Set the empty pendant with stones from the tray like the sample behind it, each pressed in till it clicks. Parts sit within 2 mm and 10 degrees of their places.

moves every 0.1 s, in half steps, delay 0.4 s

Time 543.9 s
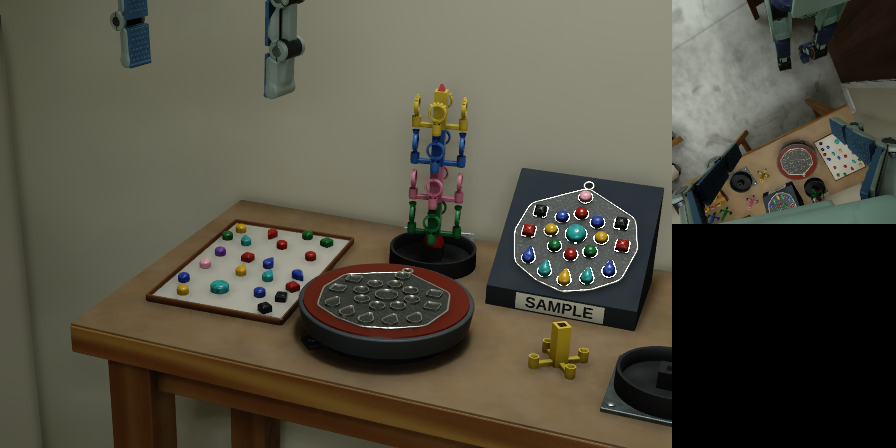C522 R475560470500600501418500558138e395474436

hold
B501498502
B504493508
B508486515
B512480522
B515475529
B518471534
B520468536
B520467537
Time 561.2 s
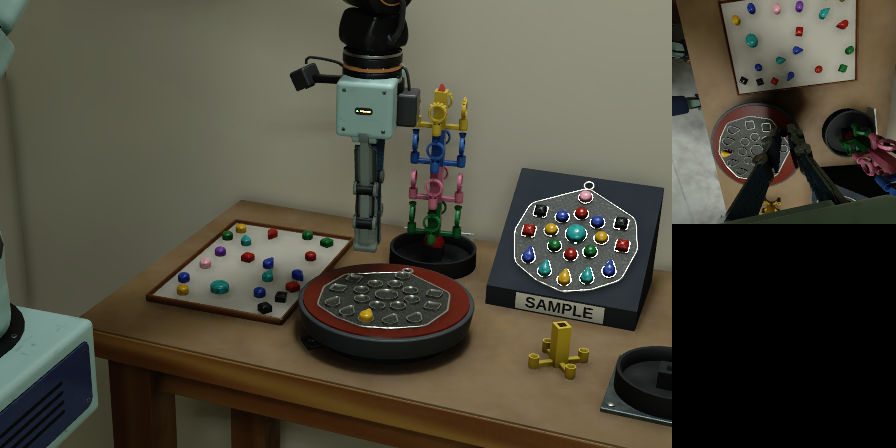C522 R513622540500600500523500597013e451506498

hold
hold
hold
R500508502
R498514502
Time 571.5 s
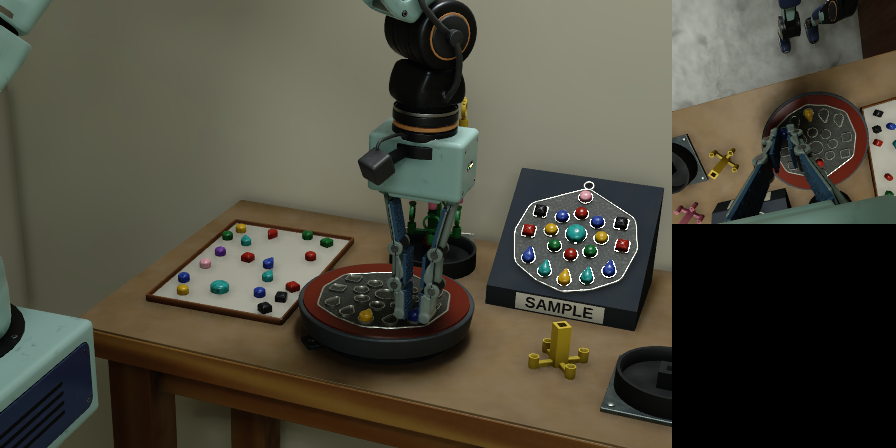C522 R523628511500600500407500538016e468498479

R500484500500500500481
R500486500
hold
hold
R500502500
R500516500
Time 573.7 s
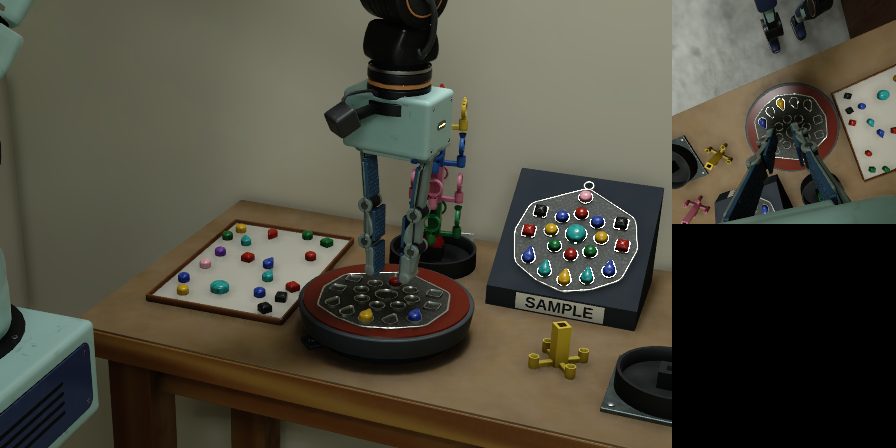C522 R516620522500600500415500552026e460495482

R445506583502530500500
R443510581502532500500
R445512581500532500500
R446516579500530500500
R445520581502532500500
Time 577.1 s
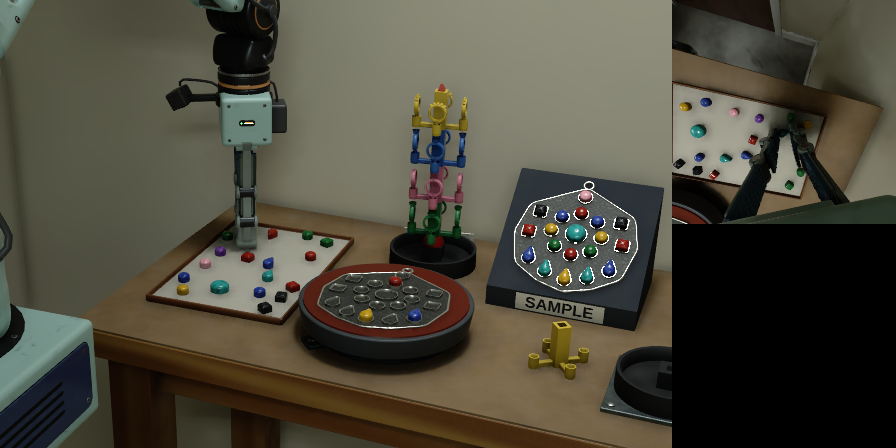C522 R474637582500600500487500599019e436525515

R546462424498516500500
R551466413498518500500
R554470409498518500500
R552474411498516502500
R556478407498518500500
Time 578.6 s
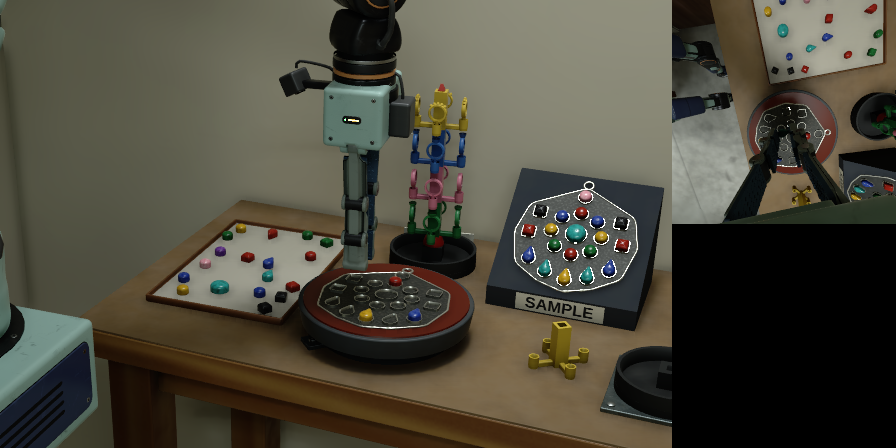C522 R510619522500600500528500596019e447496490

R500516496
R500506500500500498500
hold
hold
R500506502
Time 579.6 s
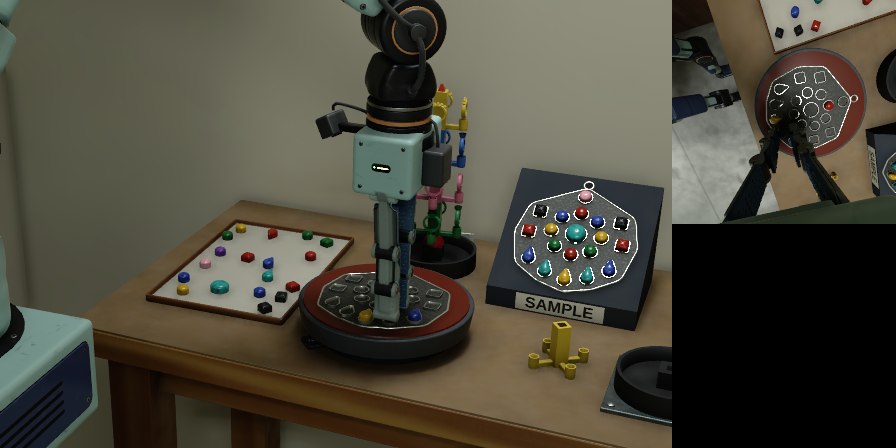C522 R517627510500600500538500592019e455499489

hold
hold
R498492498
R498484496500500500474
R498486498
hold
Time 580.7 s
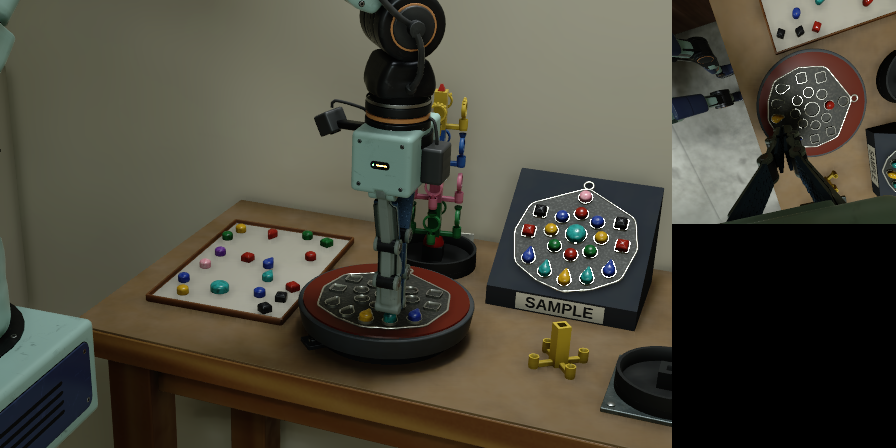C522 R517626510500600500538500592000e454498489

R500524498
hold
hold
R500504498
R498484502498500502515
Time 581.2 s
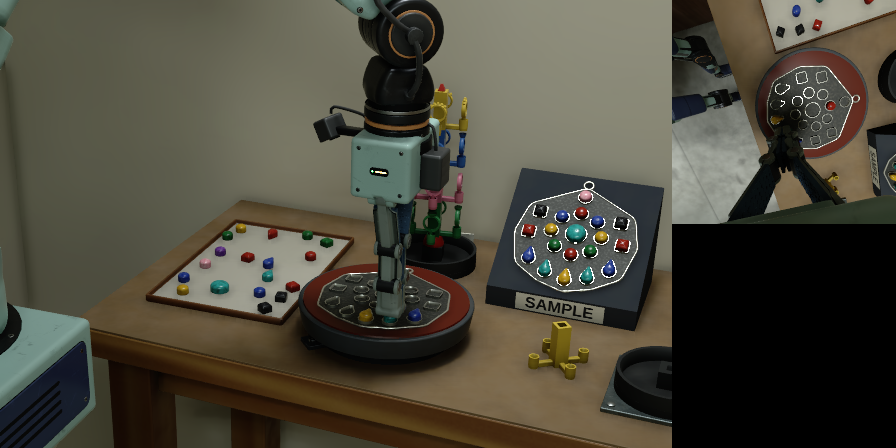C522 R517627510501600501538499593000e455499489

R487472511
R471468525500498500500
R453478543500494500500
R440486558500492500500
R435492564500492500500
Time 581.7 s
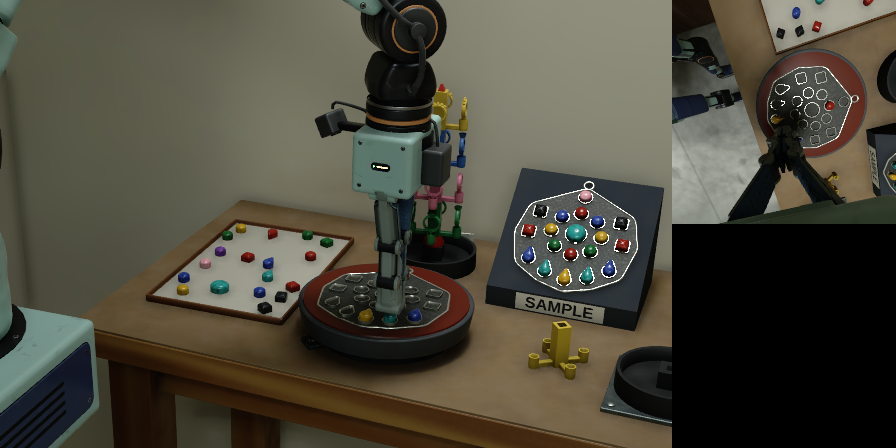C522 R517625510500600500538500592002e455498489

R433498565500492500500
R433508563500492500500
R433514565500492500500
R435524564500494500500
R440534556500494500500
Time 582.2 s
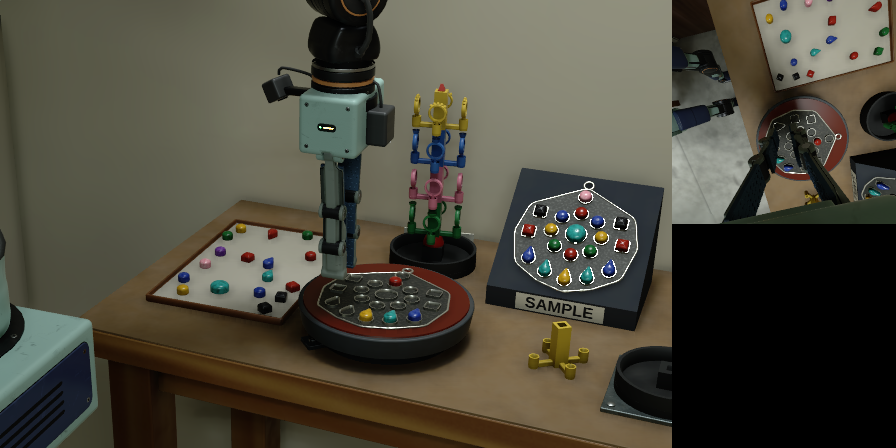C522 R500621526500600500532500595021e442495490

R451544543500492502500
R469546529502494500500
R484540516502496500500
R493526505502496500500
R500514502
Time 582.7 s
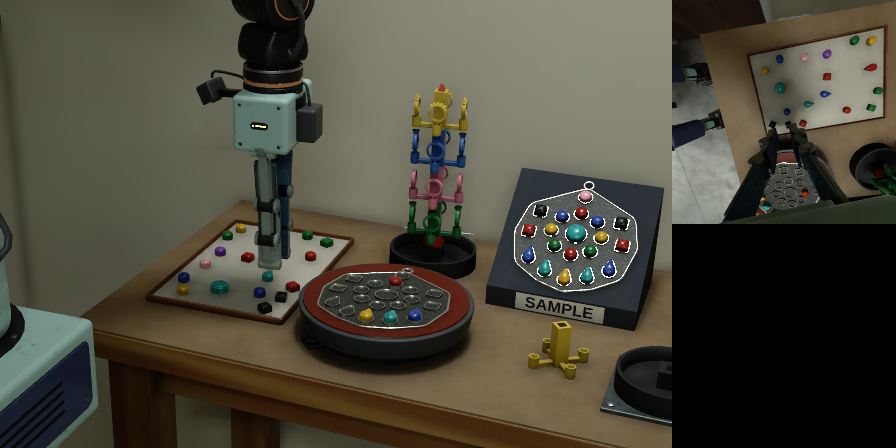C522 R484627541500600499526501597021e435499496

R500504500
hold
hold
R500510500
R500520500
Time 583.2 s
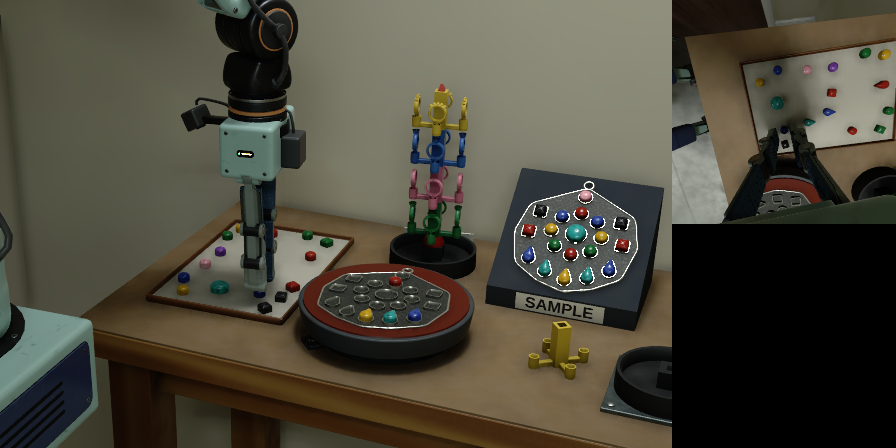C522 R481635544500600500523500597021e435503501

R500518500
R502508498
hold
R500502500
R498500502500500500488
R500500500
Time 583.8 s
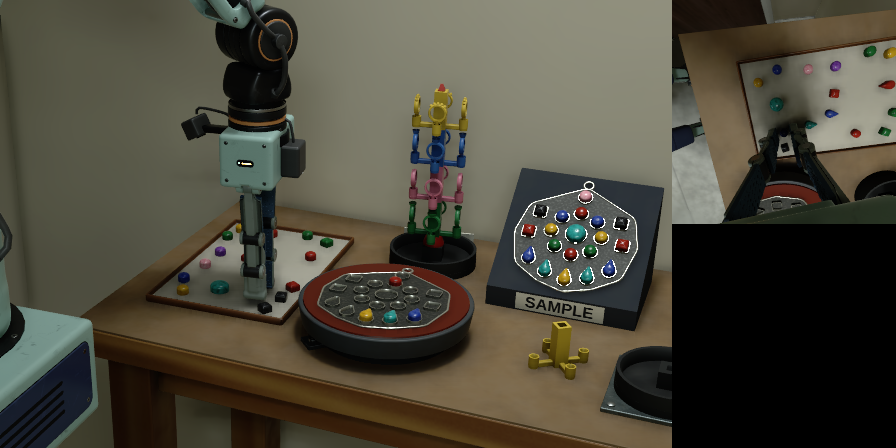C522 R481638544500600500523500597021e436505502

hold
hold
hold
hold
R500492500
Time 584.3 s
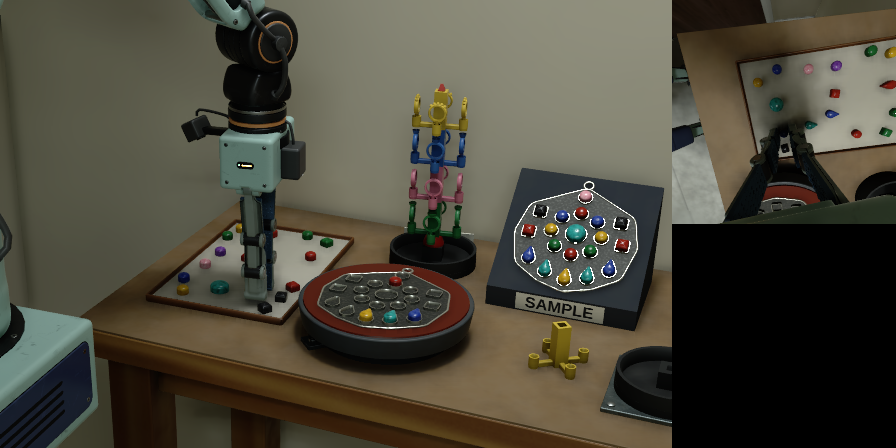C522 R481638544500600500523499597013e436505502

R500480500
R502464498
R508454497498498500500
R529442491498496502500e500478480
R550438483500494502500e512478477
R567452475500494500500e528486479
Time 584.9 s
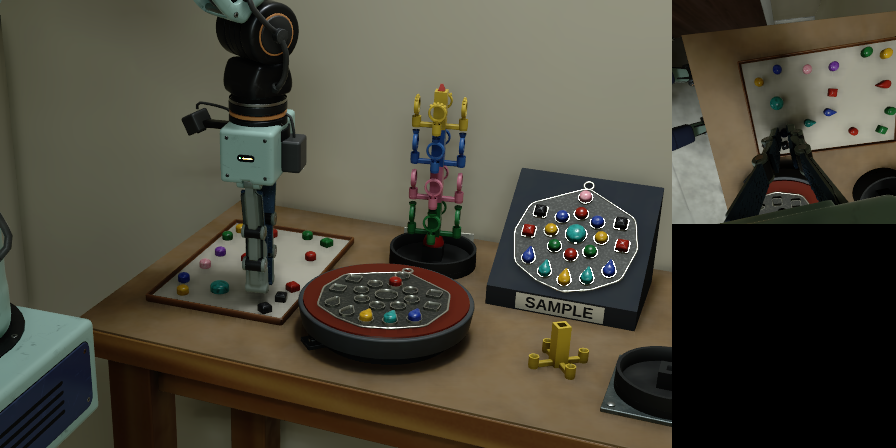C522 R481635544500600500523499597013e436504501

R582470470500496500500e540496486
R586490469500496500500
R584506469500494500500
R571518473
R557524478500496498500
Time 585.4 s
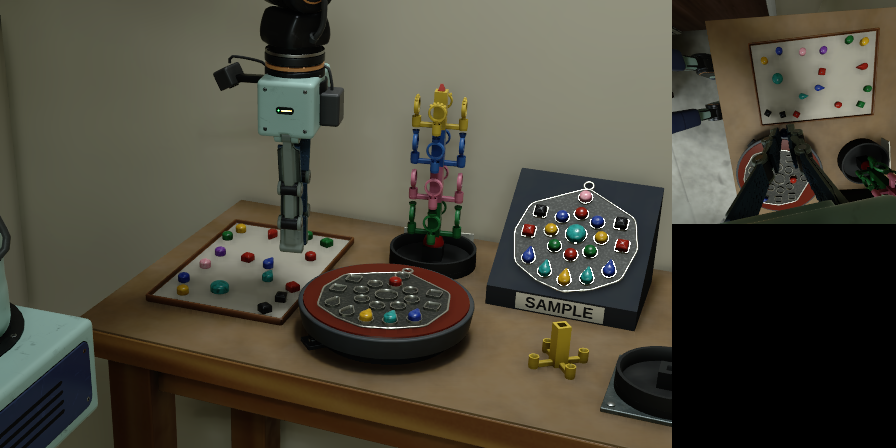C522 R493621539500600500518500598013e438498495

R536524486
R517520494500498500500
R506512499
hold
hold
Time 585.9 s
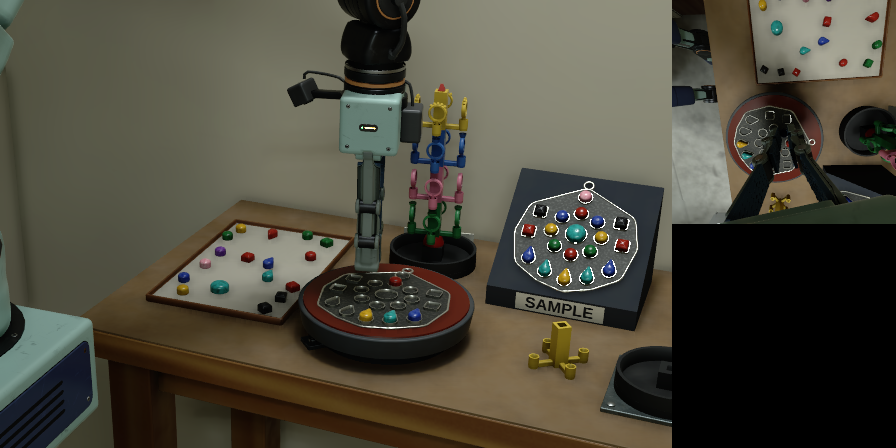C522 R513625532500600500514500599013e452503495

hold
R500506500
R500512500
R500512500
R498508500500500500510
R500502498500500498507
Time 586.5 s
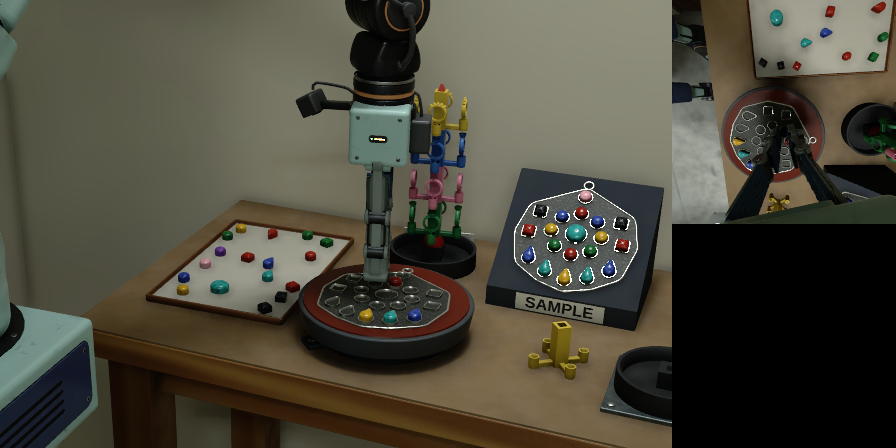C522 R514626531500600500514500599013e453504496

hold
hold
hold
R500492500
R500484500500500500480
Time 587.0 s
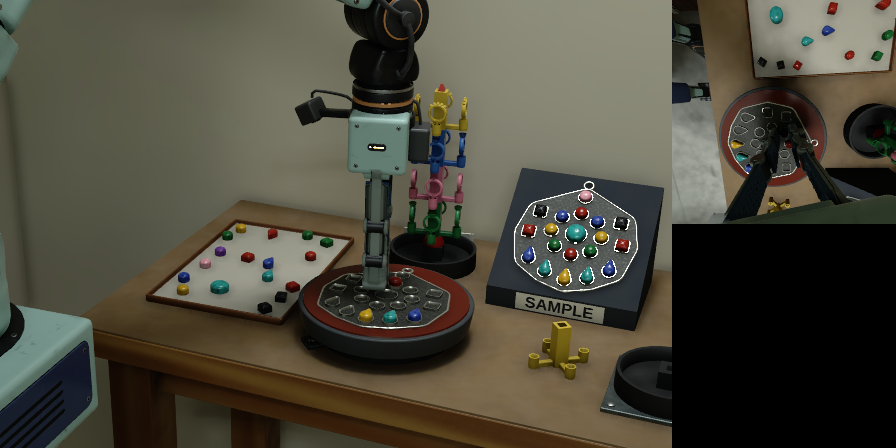C522 R514628531500600500514500599020e454505497

R500486500
hold
hold
R500502502
R500516500
R500530500
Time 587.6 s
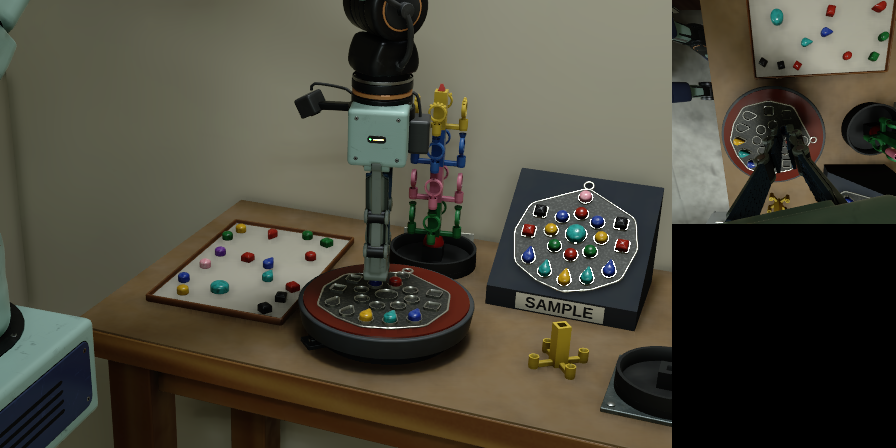C522 R514626531500600500514500599003e453504496

R500524500
R500524500
hold
hold
R500504500
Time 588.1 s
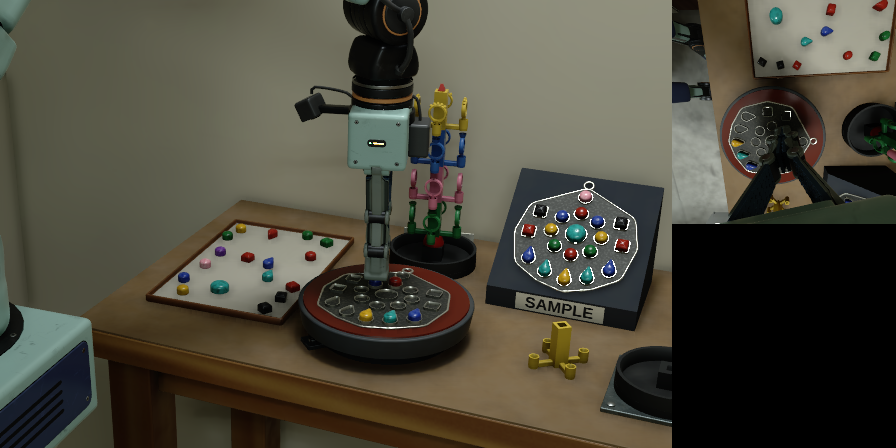C522 R514627531500600500514500599000e454504496

R496484502498500502515
R481472510
R461468522
R438482540500498498500
R418492554
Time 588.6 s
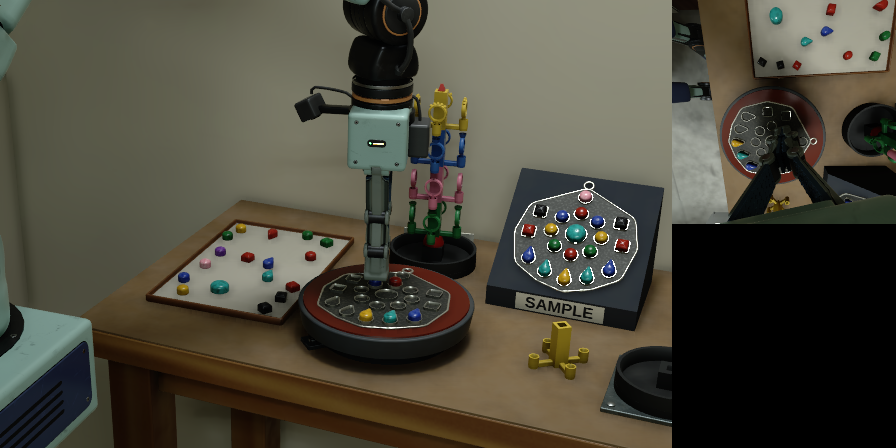C522 R514627531500600500514500599000e453504496

R412500557500498500500
R412506555
R410512557
R410516557500498500500
R412522557
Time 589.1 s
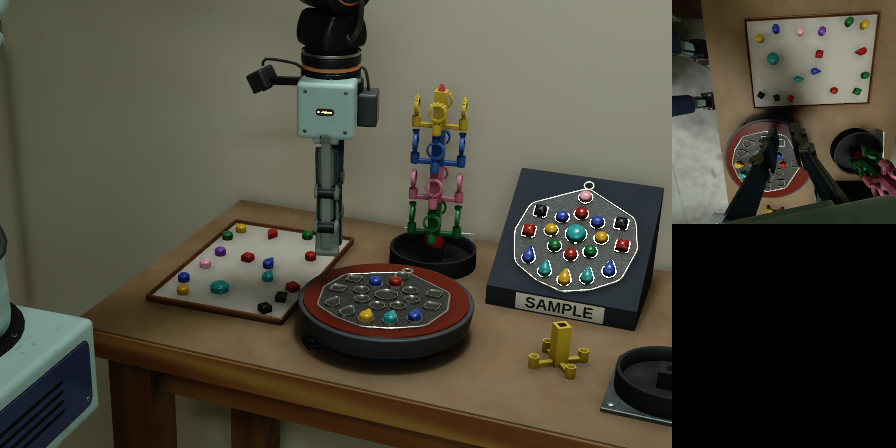C522 R496622543501600500512500599021e441500497

R416528556
R429534545
R444538534502498502500
R468532521
R485526508
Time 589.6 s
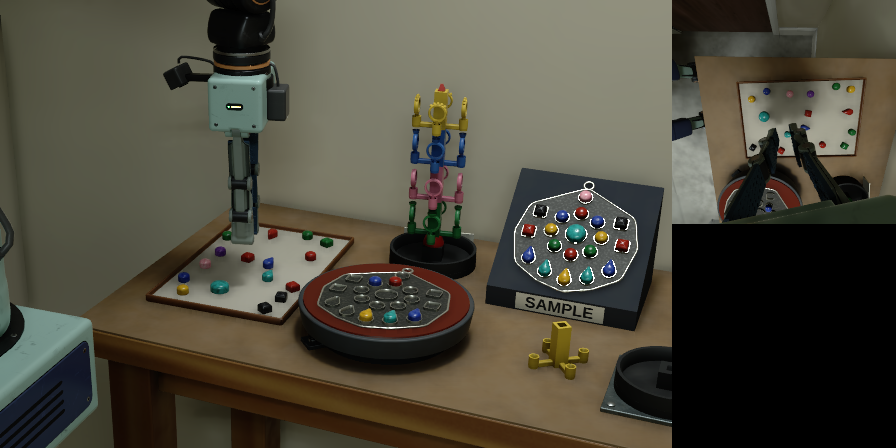C522 R472627558501600499512500599021e429504503

R494514503
hold
hold
hold
R502510500
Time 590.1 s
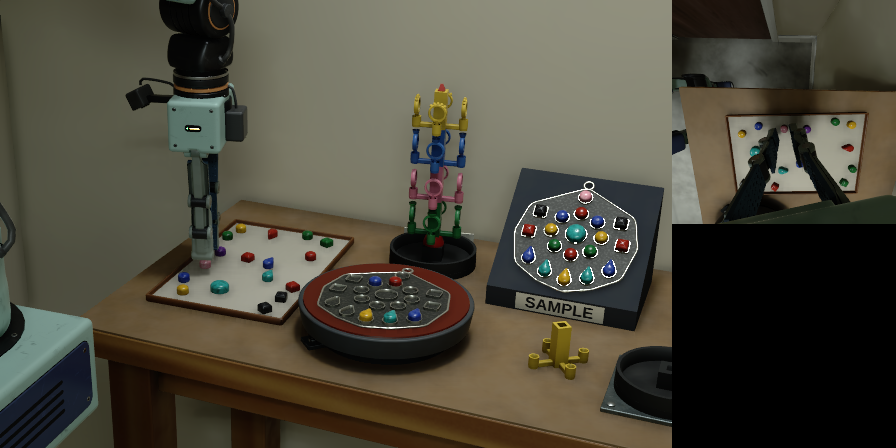C522 R463635563500600500511500599021e426509507

R500520500
R500518500
R500508500
hold
hold
R502500500500500498488
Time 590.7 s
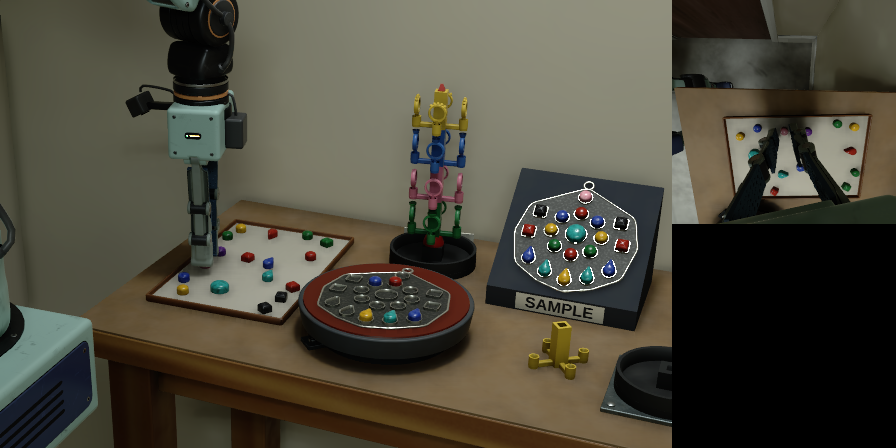C522 R463637563500600500511500599021e426510507

hold
hold
hold
hold
hold
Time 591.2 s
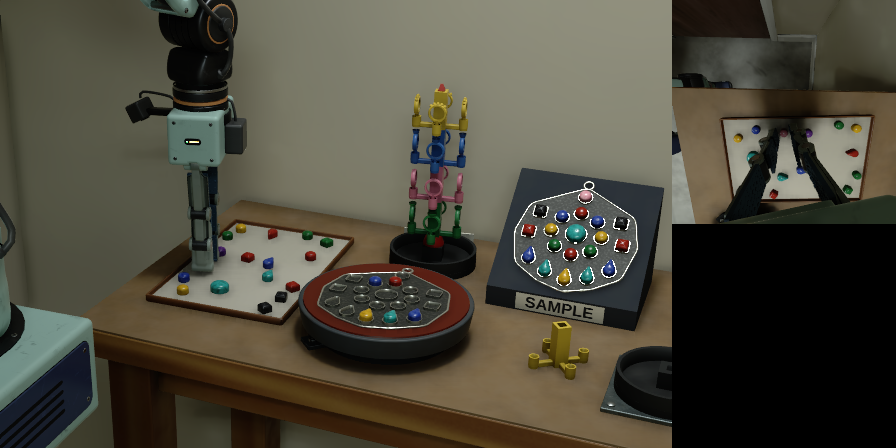C522 R463638563500600500511500599017e426511508

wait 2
R500492500
R502482498500498500500e494494495
R515472493500490502500
R530466485500480502500
R555464476500472500500
R572464467500466500500
R580470462498464500500
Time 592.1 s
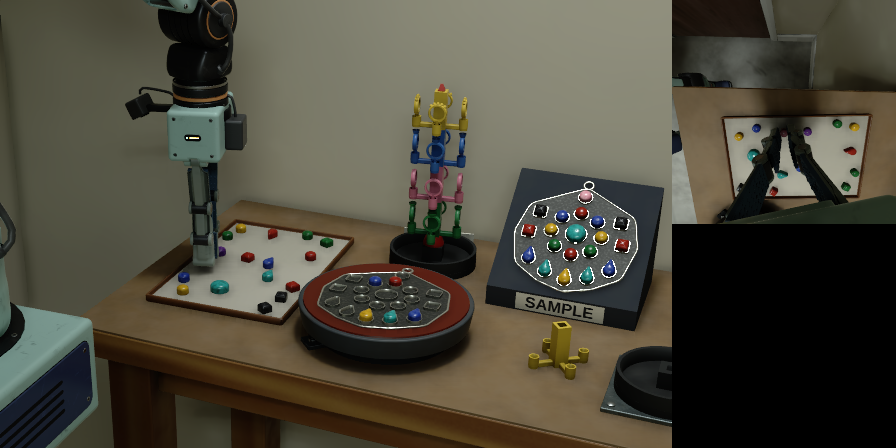C522 R464636563501600500510500599013e426510507

R587472461498462500500
R586476463500462500500
R589478461500462500500
R587484461500462500500
R584488463500462500500
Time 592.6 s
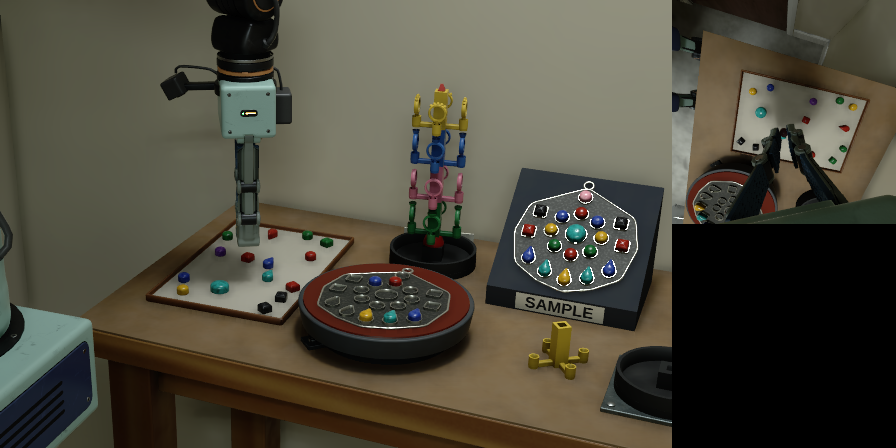C522 R479627556500600500483500598013e436504501

R587494461500462500500
R584500463500462500500
R574508467500464500500
R559518474500466500500
R538522484500472498500
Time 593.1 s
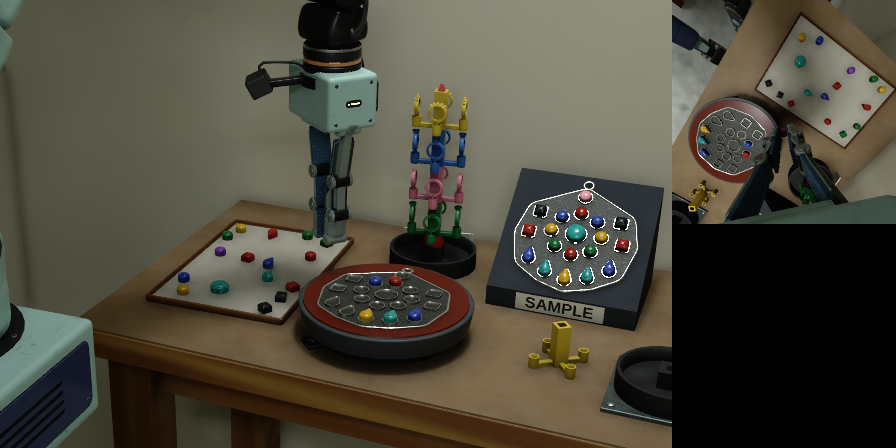C522 R503621545500600500448500586013e451502495

R517520492500482500500
R504512498500490500500
hold
hold
R498508500
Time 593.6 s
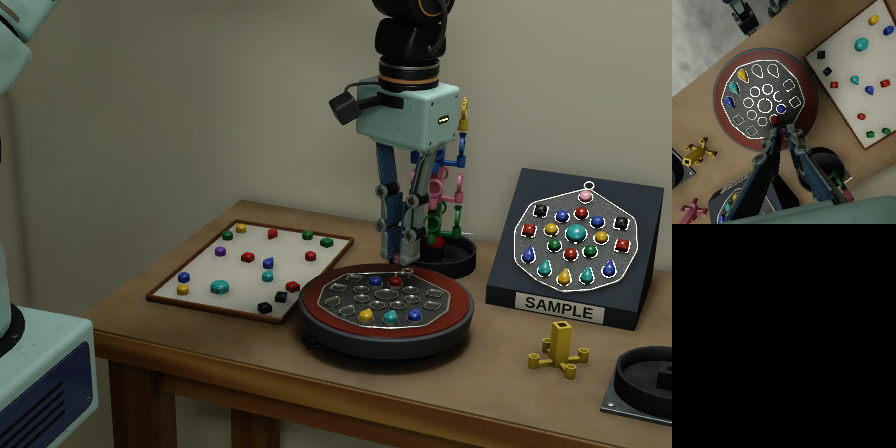C522 R521624537500600500424500565013e464506492

R498514500
R500512500
R500506500500500500510
R500504500500500500508
R500502500
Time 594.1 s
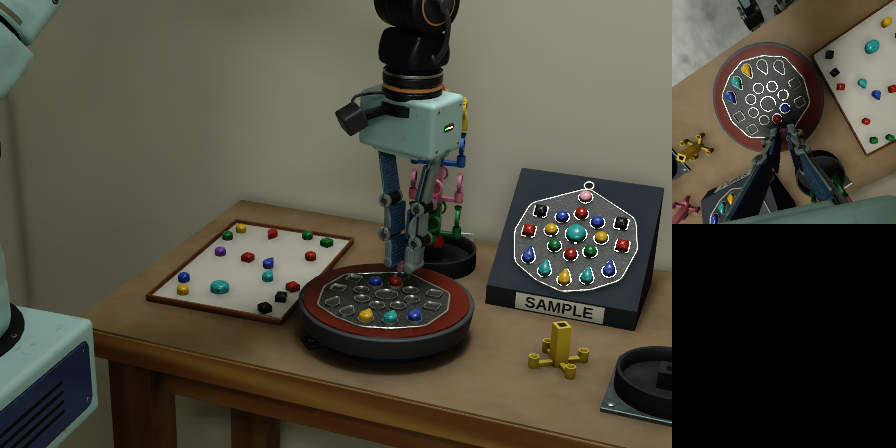C522 R522626537500600500421500561013e465507492

hold
R500498500
R500490500
R500482500500500500479
R500486500
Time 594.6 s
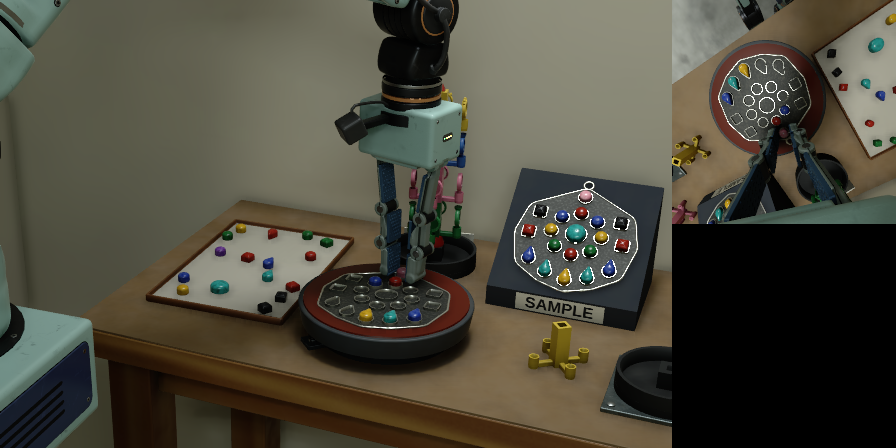C522 R522628537500600500421500561021e466508493

hold
hold
R500504500
R500516500
R500530500
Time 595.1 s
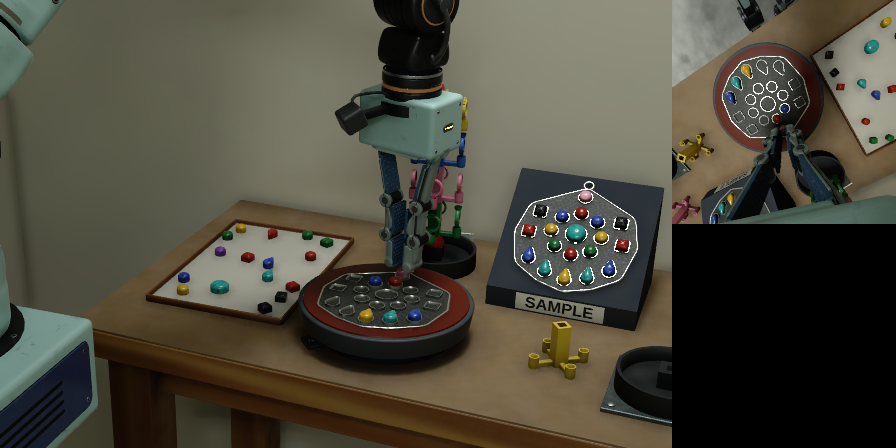C522 R522626537500600500421500561004e465507492

R500526498
R500524498
hold
hold
R500504498
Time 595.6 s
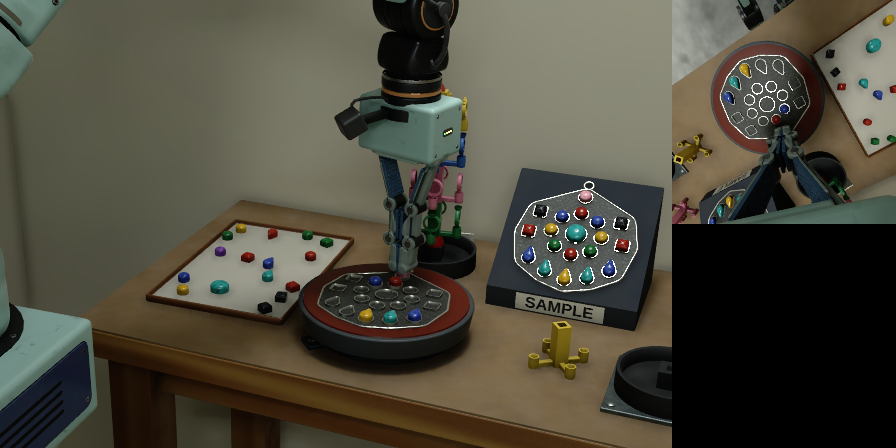C522 R522627537500600500421500561000e466508492

R498484502498500500515
R486470515500502500500
R468466533500506500500
R450476557500508500500e459498524
R434486574500510500500
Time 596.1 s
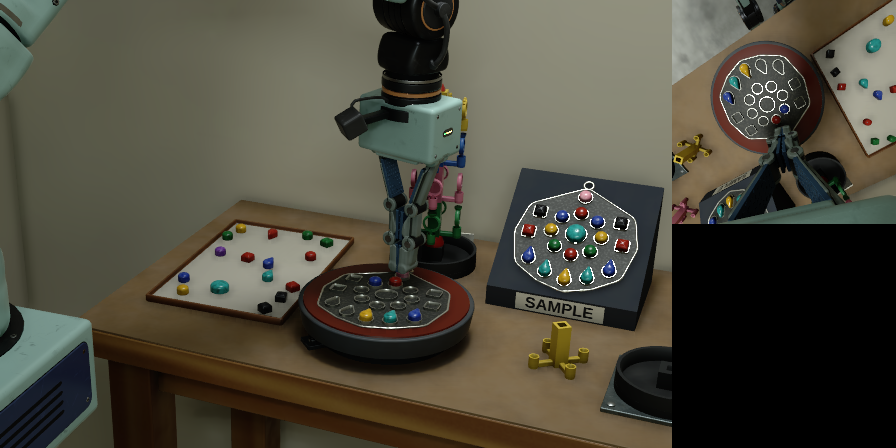C522 R522626537500600500421500561000e465507492

R425494581500512500500
R425498583500514500500
R425506583500514500500
R425510581500512500500
R427514581500512500500
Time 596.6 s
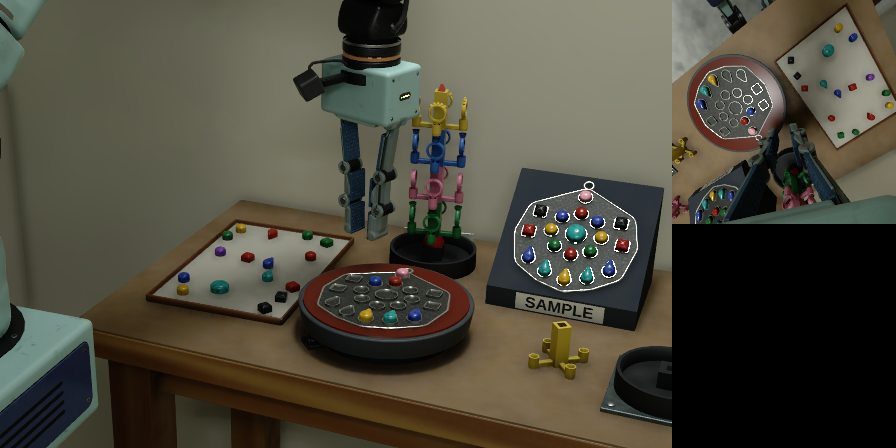C522 R507620553500600500426500568021e455507498

R425518581500512500500
R427524581502514500500
R430530577502514500500
R441538564502512500500
R457540548502510500500
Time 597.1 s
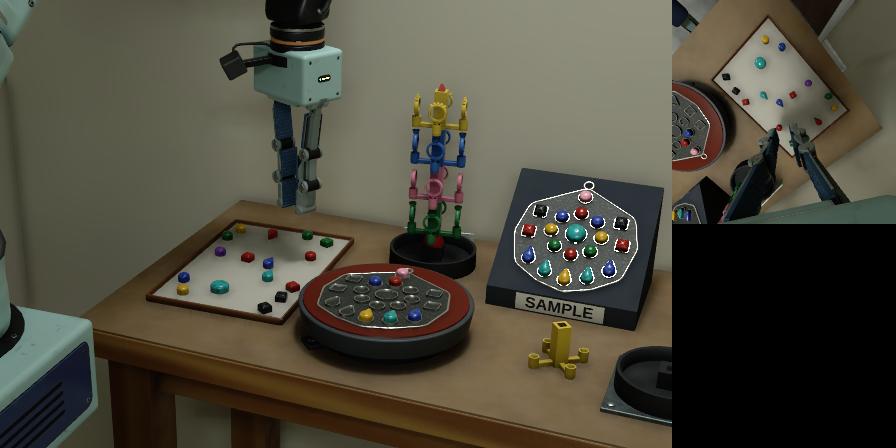C522 R487623575500600499435501576021e445516508

R475536530502508500500
R488528515
R497516506502502500500
hold
hold
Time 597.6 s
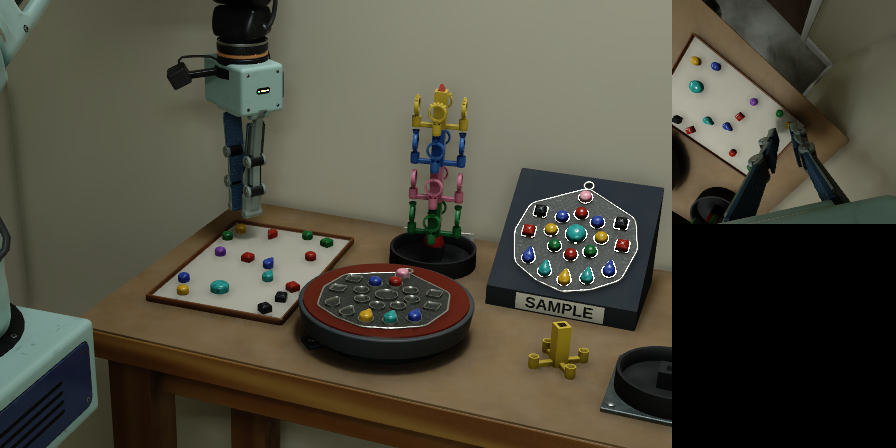C522 R473632590500600500444500583021e440528516

R500498498500500500500
hold
R500504500
R500510500
R500512500
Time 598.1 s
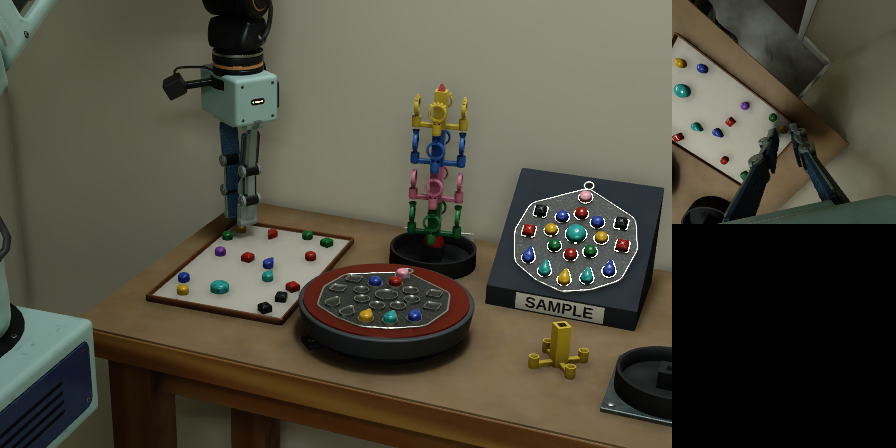C522 R472634592500600500445500583021e439531517

R500510500
R502506500
R502502498
R503500494
R505500490
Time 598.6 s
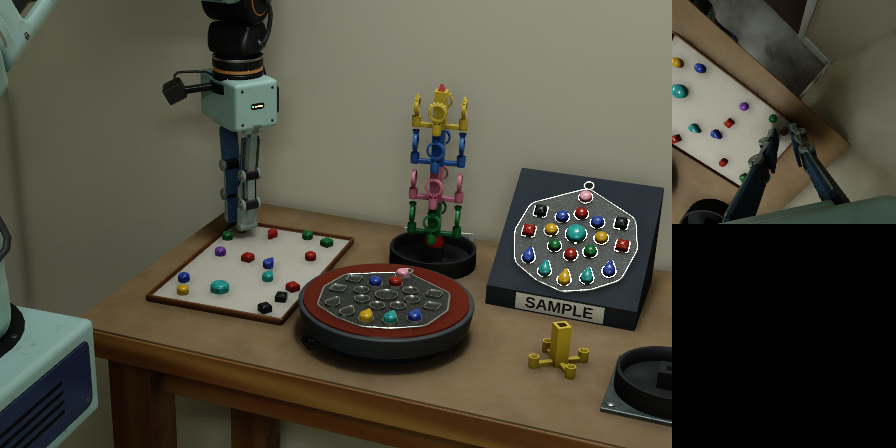C522 R472636592500600500445500583021e439532518

R507500489
R507500489
R507500489
R509502489
R507500491
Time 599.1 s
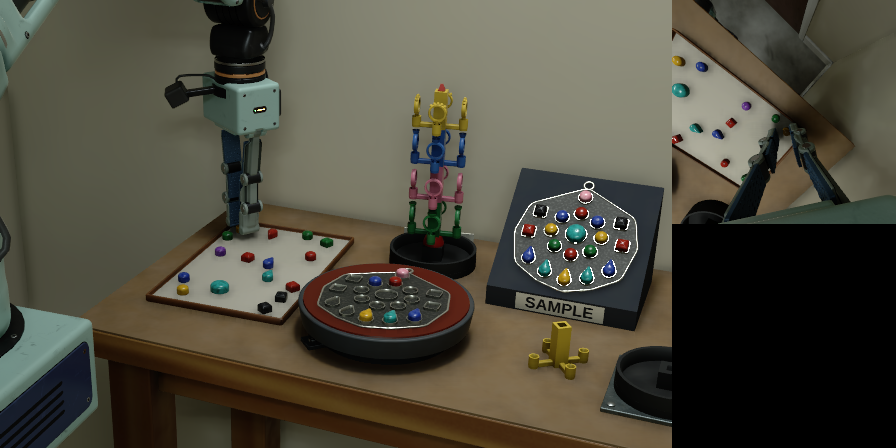C522 R473637590500600500445500583021e440530517

R500498496
R498494504
R495488508
R495490506
hold
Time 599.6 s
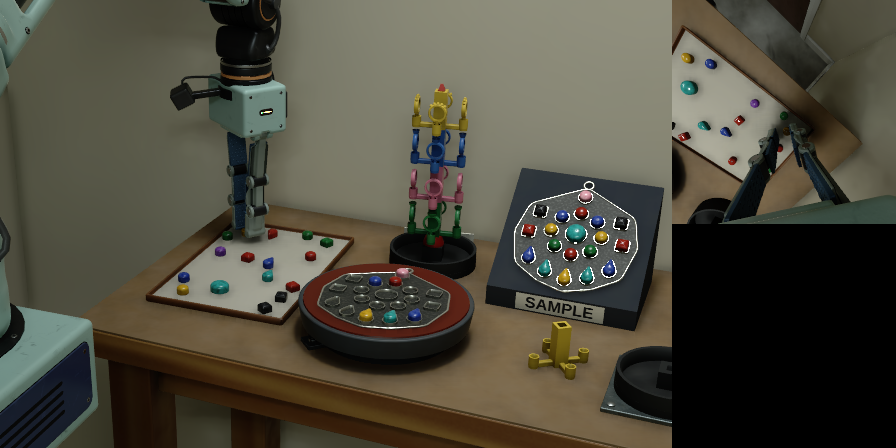C522 R475636587500600500445500583021e440528516

hold
hold
R502510500
R502520500
R502518500
R500508500
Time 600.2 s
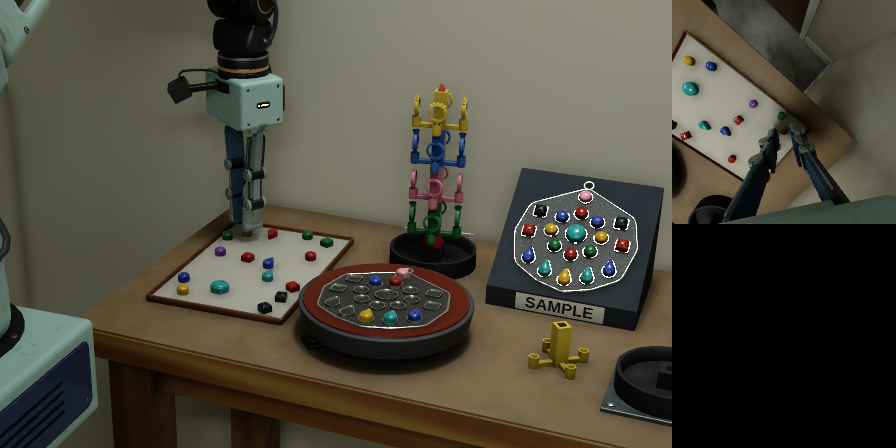C522 R474635588500600500445500583021e440528516

hold
R500500500500500500488
hold
hold
hold
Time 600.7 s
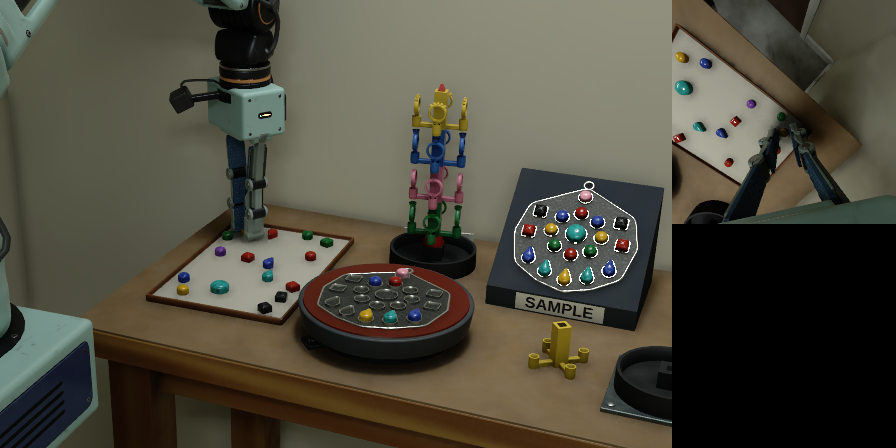C522 R474638589500600500445500583021e440530517

hold
hold
R500490500
R500480498
R508470485
R520466466
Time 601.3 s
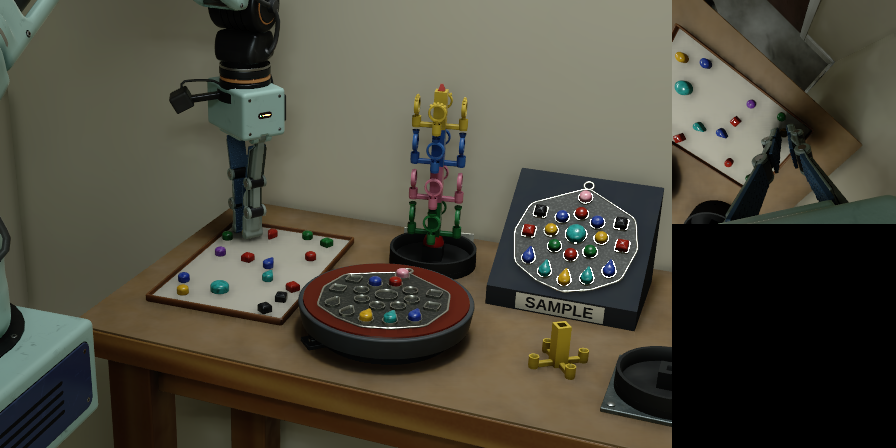C522 R474638589500600500445500583013e440530517

R534462443500498502500
R546462422
R551464413498498500500
R549470413498496500500
R552476411
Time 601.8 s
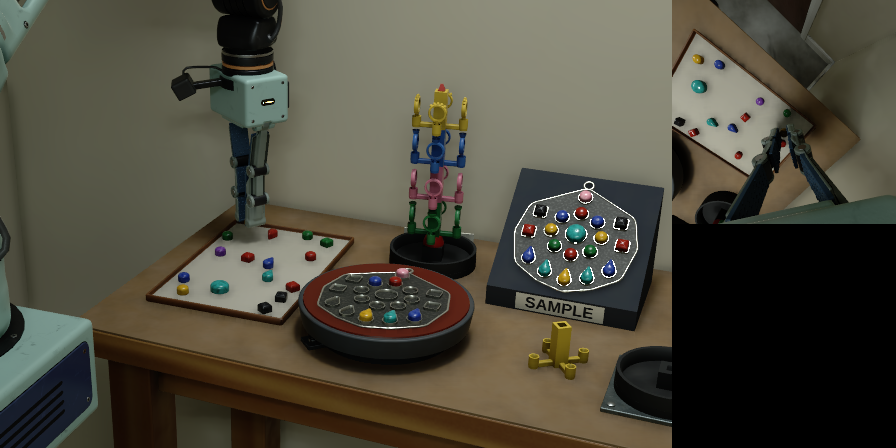C522 R476632585500600500445500583013e440524514

R554480409498498500500
R556484407498498500500
R552488411498498500500
R552494411498498500500e518472464
R552500411500496500500e521478468
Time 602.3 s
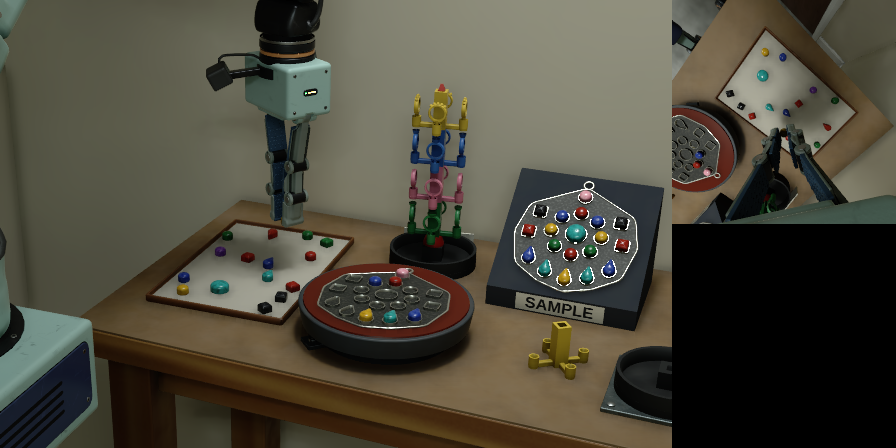C522 R490623562500600501443499582013e445507502

R546510422
R537520437
R522524462498498500500
R510524483
R503514494
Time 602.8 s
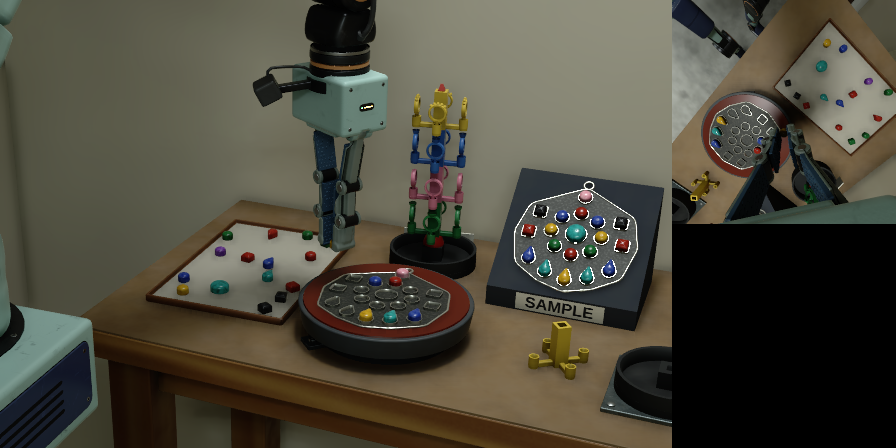C522 R504621537500600501440500580013e452498491

hold
R500500500
hold
R500502500
R500506500
